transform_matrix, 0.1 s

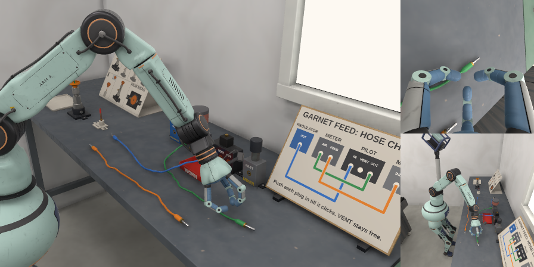R 486 -355 898, 18 -55 -82, -69 -67 29, 28, tips 0 -22 133, 19 11 133, -19 11 132. Base. Camera -89 -1036 1533, 51 75 -42, 83 -56 0
matrix: 0.705 -0.685 0.184 0.486 -0.507 -0.667 -0.546 -0.355 0.497 0.292 -0.817 0.898; gripper: 0.028; thumb: 0.000 -0.022 0.133; index: 0.019 0.011 0.133; middle: -0.019 0.011 0.132
base: 0.000 0.000 0.000

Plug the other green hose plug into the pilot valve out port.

matrix: 0.706 -0.683 0.184 0.487 -0.504 -0.669 -0.546 -0.355 0.496 0.293 -0.817 0.893; index: 0.018 0.011 0.133; middle: -0.020 0.012 0.132
